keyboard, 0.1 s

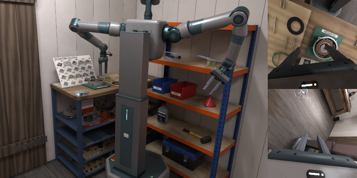R 523 426 1487, -61 71 -35, -78 -60 16, 42. L -285 491 2213, 0 100 0, -29 0 -96, 115. Base. Camera 1470, 1 28 96, 100 -4 0

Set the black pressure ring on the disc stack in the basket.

L> d19 f3 w10
